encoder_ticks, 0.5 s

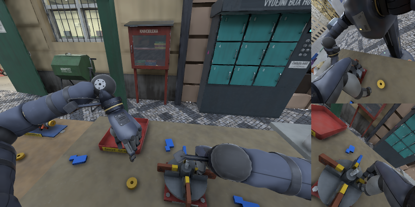R joints 87 29 -85 128 -128 91 -96, 444 -24 918, 0 0 -100, 98 21 0, 0, tips 15 36 124, 16 58 125, 6 44 74, -10 40 65, -21 39 59. L joints 92 67 -72 117 132 -89 -58, 356 214 1014, 0 1 -100, 41 91 1, 35, tips 15 -12 124, 15 -81 125, 6 -43 74, -10 -40 66, -22 -39 59. Torso joints 604. Base. Camera 136 31 1343, 82 30 -48, 34 -94 0
3034,2382,1080,3499,597,3085,959,0,15,36,124,16,58,125,6,44,74,-10,40,65,-21,39,59,3094,2813,1228,3384,3552,1040,1387,35,15,-12,124,15,-81,125,6,-43,74,-10,-40,66,-22,-39,59,604,0,0,2048

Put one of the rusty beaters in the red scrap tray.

3079,2396,1127,3500,671,3105,936,0,19,64,112,20,33,113,6,44,68,-10,40,61,-20,40,55,3097,2695,1231,3336,3552,1021,1376,26,15,-17,124,15,-75,125,6,-44,74,-10,-39,66,-21,-39,59,605,0,0,2048
